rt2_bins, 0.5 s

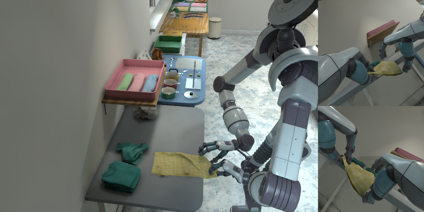R 363 95 748, 73 24 -64, 61 21 77, 94, tips 21 1 153, 30 115 155, 6 115 154. L 330 212 758, 73 -23 -64, -61 20 -77, 0, tips 21 -47 154, 30 -64 155, 5 -65 155. Base. Camera 456 1285 1892, 13 -82 -56, -99 -15 -1

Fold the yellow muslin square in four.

0 122 127 127 128 128 128 53 128 128 128 128 128 128 128 128 128 112 130 129 128 128 128 254 128 128 128 128 128 128 128 128 128 128 128 128
